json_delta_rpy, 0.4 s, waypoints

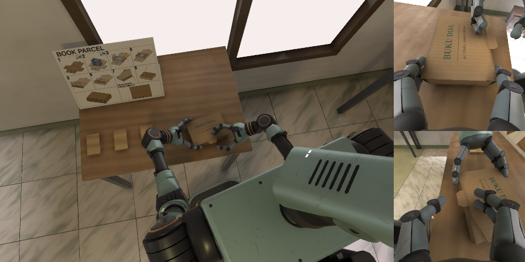R 367 -50 59, 18 84 -52, 98 -19 4, 52, tips 0 -34 144, 12 35 146, -12 36 146. L 447 29 30, -2 -80 -60, -100 4 -2, 126, tips 0 72 145, 12 -68 146, -12 -73 146. Base. Camera 116 178 1151, 29 -14 -95, -40 -92 2

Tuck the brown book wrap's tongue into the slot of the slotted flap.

{"right": {"position": {"x": 6.2, "y": 3.2, "z": 11.7}, "rotation": {"roll": 0.4, "pitch": 0.9, "yaw": 2.8}, "grip": 0.53, "thumb": {"thumb_x": 0.0, "thumb_y": -7.1, "thumb_z": 1.0}, "index": {"index_x": 0.0, "index_y": 5.7, "index_z": 0.4}, "middle": {"middle_x": 0.0, "middle_y": 7.6, "middle_z": 1.0}}, "left": {"position": {"x": -0.3, "y": -0.4, "z": -0.1}, "rotation": {"roll": 0.2, "pitch": -0.1, "yaw": 0.1}, "grip": 0.85, "thumb": {"thumb_x": 0.0, "thumb_y": -14.0, "thumb_z": 4.3}, "index": {"index_x": 0.0, "index_y": 11.5, "index_z": 3.0}, "middle": {"middle_x": 0.0, "middle_y": 12.5, "middle_z": 3.3}}, "base": {"forward": -0.1, "left": 0.0, "turn_left": 0.0}}
